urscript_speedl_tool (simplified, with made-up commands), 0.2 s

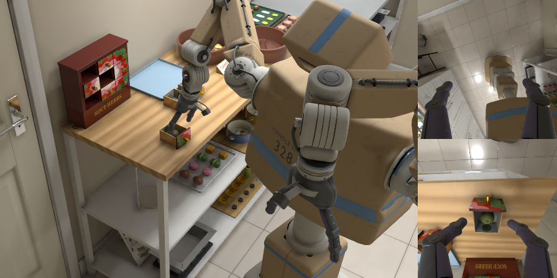R -61 1076 1428, -20 97 16, -60 0 -80, 75, tips 0 -46 146, 0 46 147. L 192 700 623, 0 100 0, -68 0 74, 126, tips 0 75 146, 0 -74 147. Base. Camera 1158, 2 62 78, 100 -4 0

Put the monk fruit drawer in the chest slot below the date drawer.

right: speedl(in_tool([-0.003, 0.003, 0.003, 0.00, 0.00, 0.00]), a=5)
right: rq_move(102)
right: set_thumb([0.000, 0.000, 0.000])
right: set_index([0.000, 0.000, 0.000])
left: speedl(in_tool([0.000, 0.000, 0.000, 0.00, 0.00, 0.00]), a=5)
left: rq_move(0)
left: set_thumb([0.000, 0.000, 0.000])
left: set_index([0.000, 0.000, 0.000])
set_base([0.000, 0.000, 0.00])
